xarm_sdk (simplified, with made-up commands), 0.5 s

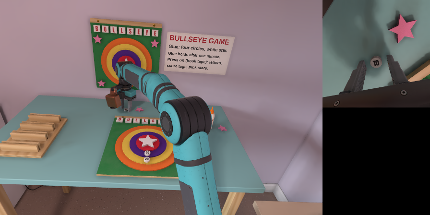R 720 573 18, 0 0 -100, -30 -95 0, 43. Camera -145 188 600, 84 18 -52, 25 -96 8
arm.set_servo_cartesian([720.0, 573.3, 17.6, 179.9, 0.1, -17.7])
arm.set_gripper_position(329)

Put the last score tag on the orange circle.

arm.set_servo_cartesian([719.8, 573.0, 14.1, 179.9, 0.1, -17.7])
arm.set_gripper_position(54)
